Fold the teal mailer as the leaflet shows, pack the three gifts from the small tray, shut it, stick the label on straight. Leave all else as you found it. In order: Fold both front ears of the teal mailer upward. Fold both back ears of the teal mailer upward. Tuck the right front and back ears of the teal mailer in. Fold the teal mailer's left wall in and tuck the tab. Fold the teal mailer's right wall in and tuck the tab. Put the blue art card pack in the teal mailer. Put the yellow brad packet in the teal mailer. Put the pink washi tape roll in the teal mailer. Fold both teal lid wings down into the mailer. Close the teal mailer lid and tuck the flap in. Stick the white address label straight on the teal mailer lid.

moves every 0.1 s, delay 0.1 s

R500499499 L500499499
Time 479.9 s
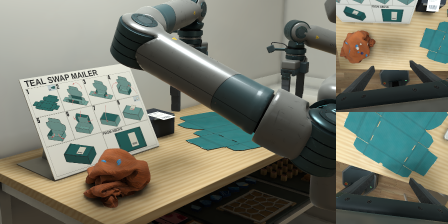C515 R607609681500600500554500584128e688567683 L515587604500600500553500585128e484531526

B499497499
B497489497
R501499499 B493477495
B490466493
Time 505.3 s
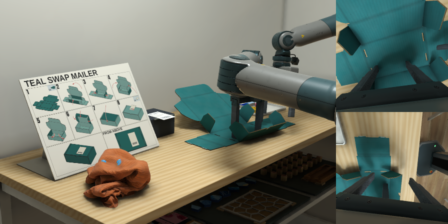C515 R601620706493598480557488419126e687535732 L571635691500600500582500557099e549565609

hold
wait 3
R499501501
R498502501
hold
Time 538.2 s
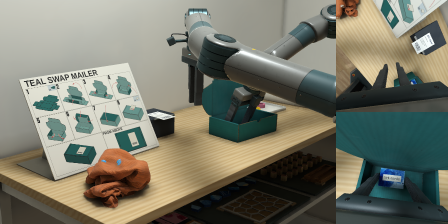C515 R561633703473591530574500567095e650535715 L523599658500600500462500592030e534546575

hold
hold
R501494499
R501472499
R502447501500501500500
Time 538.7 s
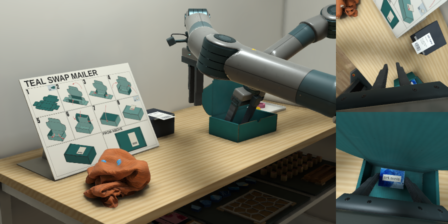C515 R561633703473591530574499567095e650535715 L523599658500600500462500592030e534547575

R511430507498505500500e523467497
R524427514496510499494e532466501
R541440525494516498500e542472508
R556455535493520498486e551482516
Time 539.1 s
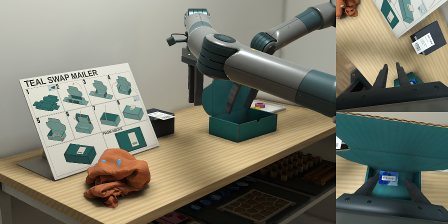C515 R565613706475592530578501563089e656526715 L523599658500600500462500592030e534546575

R566469543492522498500e557490520
R570479548492523497488e559497522
R569491552492523497500e558505523
R565502555492523497489e551512522
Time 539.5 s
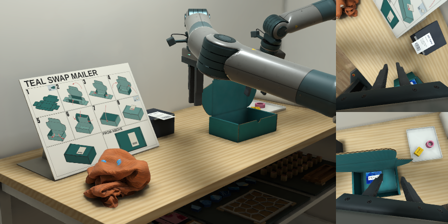C515 R584603720484595527590503543065e674521721 L523599658500600500462500592030e534547575

R556514561492523497500e540520521
R544522566492522497500e525525519
R524527572492522496500
R506527575493522497500
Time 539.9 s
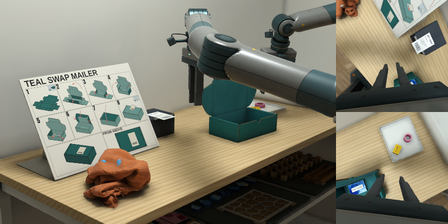C515 R600607739493598521598503520054e689525728 L523599658500600500462500592030e534547575

R491525574494520497500
R482522570496516498500
R478518561498510499500
R479514550
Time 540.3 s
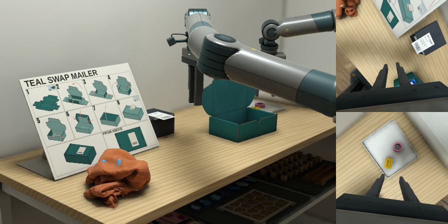C515 R598615763500599514600500499054e682535731 L523599659500600500462500592030e534547575

R485508533501502500500
hold
hold
hold
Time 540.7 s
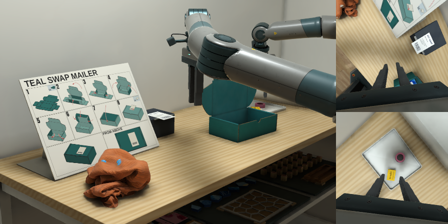C515 R593618773501599513600500496054e671542730 L523599659500600500462500592030e534546575

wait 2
R500499499
R500499499
R499499498
hold
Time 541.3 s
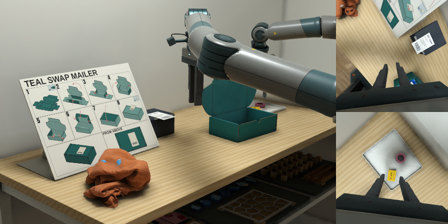C515 R593618773501599514600500496054e671543730 L523599658500600500462500592030e534546575

hold
hold
hold
R501514499
R501528499e495515503
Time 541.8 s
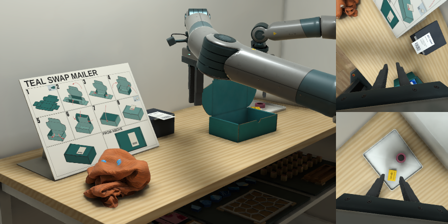C515 R592618773501599514600500496054e670543730 L523599658500600500462500592030e534546575

R502538499e495518504
R502537500
R502529499
R501521499500500500480
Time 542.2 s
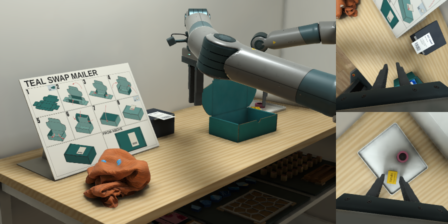C515 R593629773501599514600500496054e670546731 L523599659500600500462500592030e534546575

R501512498
R500506499
R500502499500500500497
hold
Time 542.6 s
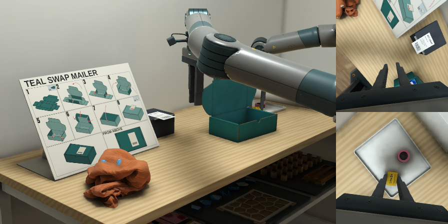C515 R593633773501599514600500496035e670549732 L523598658500600500462500592030e534546575

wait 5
R501498498
R502476495500497500500
R504452487500493500500
R510438469500486501500
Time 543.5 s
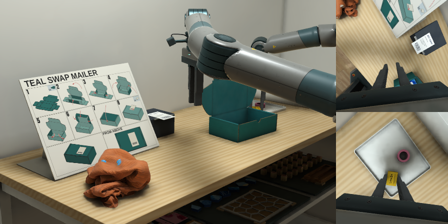C515 R593631773501599514600499497035e670549732 L523599659500600500462500592030e534546575

R518440447500480500500e538459497
R523452431500475500500e544462498
R523461422500473500500e541466496
R516471417499472499500
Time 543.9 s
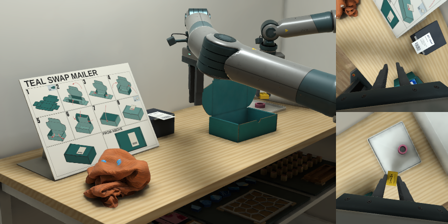C515 R598613758497599515598500518035e681536731 L523598658500600500462500592030e534546575

R506478413499472499500
R490489413499472499500
R476498415499472499500e475490490
R465508422499473499500e459495488
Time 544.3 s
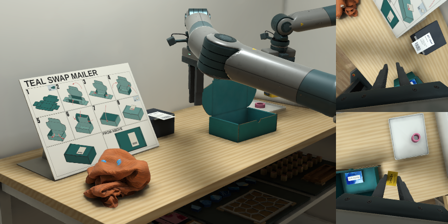C515 R600607732493599513589500546035e689528730 L523599658500600500462500592030e534546575

R459514430499476499500e451498486
R459517442499483500500
R464517454
R475512470
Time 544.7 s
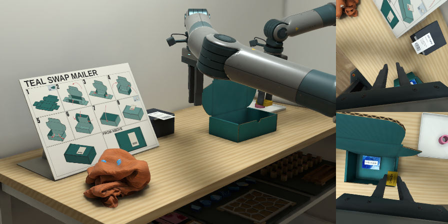C515 R588611711491599511575499566035e677527725 L523599658500600500462500592030e534546575

R487507483
hold
hold
hold
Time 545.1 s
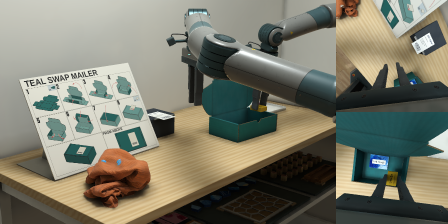C515 R583613705491599511574500567035e669528723 L523599658500600500462500592030e534546575

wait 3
R501499500
hold
hold
R502517500
R502535500
R502548500e489523507
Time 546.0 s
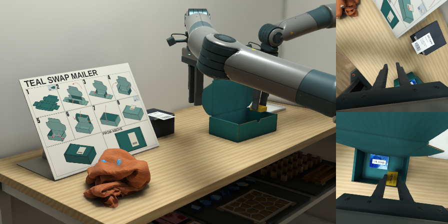C515 R583614705490599510574500567035e669528723 L523599658500600500462500592030e534546575

R501549500e488523506
R501540499
R501531499
R501518499
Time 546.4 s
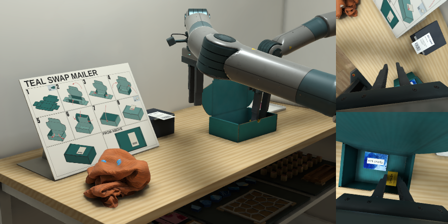C515 R583629706491599510574500567035e666535725 L523599658500600500462500592030e534546575

R501510499500500500507
hold
hold
hold
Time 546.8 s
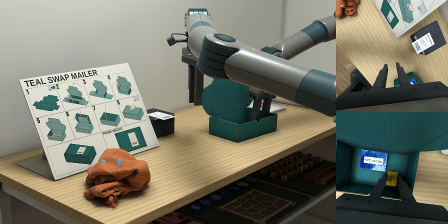C515 R584634705491599510574500567042e665537726 L523599658500600500462500592030e534546575

hold
hold
R501494500
R501471500
R501446501
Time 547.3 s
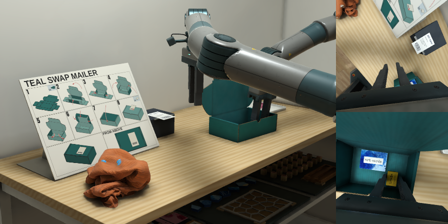C515 R583634706491599510574500567042e665537726 L523599658500600500462500592030e534546575

R507428508500501500500e520469494
R514426519500502500503e528470496
R526440538500503500500e539480504
R536458554500503500506e546493511
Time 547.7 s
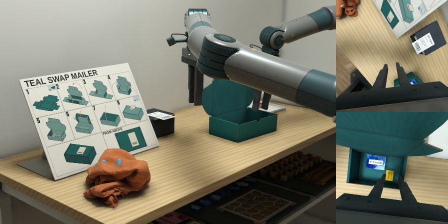C515 R586613709491599510575500566045e671529724 L523599658500600500462500592030e534546575

R542478568500503500500e549506517
R543493575500503500506e546514518
R538502579500504500500e537520517
R532508581501504500505e527521514
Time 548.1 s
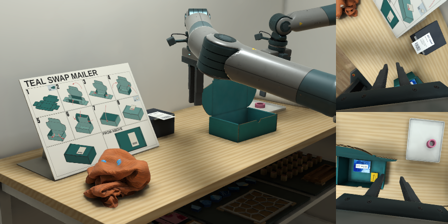C515 R597606730491599510577501564057e686528729 L523599658500600500462500592030e534546575

R523511583501504499500
R515512585501504500500
R507514586501504500500
R502515586501504500500
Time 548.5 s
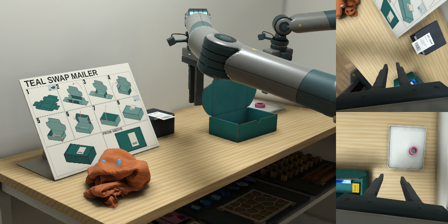C515 R603609756491599510579501561062e693535733 L523599658500600500462500592030e534546575

R498517583
R496517577502503500500
R494516567
R494514556
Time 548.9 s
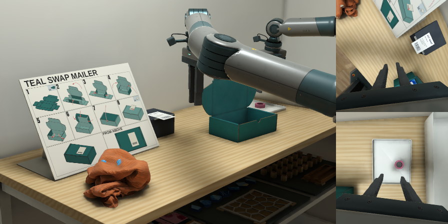C515 R603615782492599510581501558062e685544735 L523599659500600500462500592030e534546575

R495509536
R497505519
hold
R499499500501500500500
